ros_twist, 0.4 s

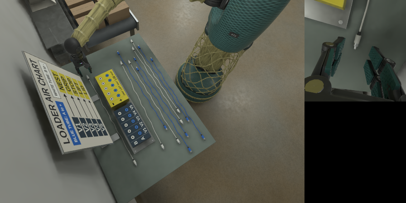R 815 -783 888, 9 -5 -99, 84 -53 10, 50. Base. Camera 1116 -165 1809, -32 -12 -94, -45 89 4

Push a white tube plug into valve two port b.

twist: {linear: {x: 0.030, y: 0.028, z: -0.036}, angular: {x: 0.00, y: 0.00, z: 0.02}}
gripper: {position: 0.024}
cmd_vel: {linear: {x: 0.000, y: 0.000}, angular: {z: 0.000}}
